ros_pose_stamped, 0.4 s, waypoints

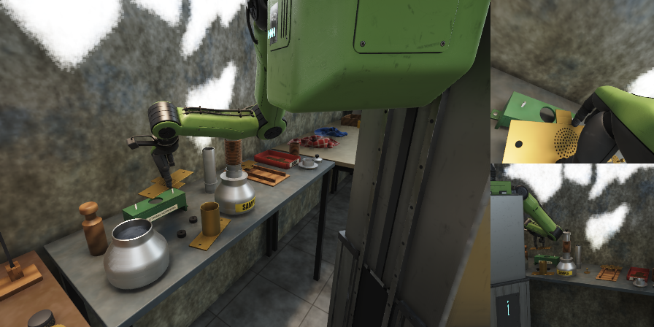R 337 -419 185, -9 -7 -99, 32 -95 4, 35, tips 16 13 125, 15 82 126, 6 45 62, -10 43 56. Base. Camera 224 304 480, -16 -93 -34, -98 18 -2
pose: {position: {x: 0.3367, y: -0.4193, z: 0.1851}, orientation: {x: 0.985, y: 0.162, z: -0.050, w: 0.030}}
gripper: {position: 0.0354}
thumb: {thumb_x: 0.0159, thumb_y: 0.0132, thumb_z: 0.1246}
index: {index_x: 0.0147, index_y: 0.0823, index_z: 0.1257}
middle: {middle_x: 0.0064, middle_y: 0.0449, middle_z: 0.0624}
ring: {ring_x: -0.0101, ring_y: 0.0425, ring_z: 0.0563}
base: {forward: 0.0000, left: 0.0000, turn_left: 0.000}

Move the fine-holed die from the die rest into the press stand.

pose: {position: {x: 0.3933, y: -0.4965, z: 0.1417}, orientation: {x: 0.995, y: 0.092, z: -0.013, w: 0.032}}
gripper: {position: 0.0201}
thumb: {thumb_x: 0.0173, thumb_y: 0.0405, thumb_z: 0.1193}
index: {index_x: 0.0177, index_y: 0.0535, index_z: 0.1203}
middle: {middle_x: 0.0064, middle_y: 0.0444, middle_z: 0.0628}
ring: {ring_x: -0.0101, ring_y: 0.0426, ring_z: 0.0562}
base: {forward: -0.0001, left: 0.0000, turn_left: 0.000}
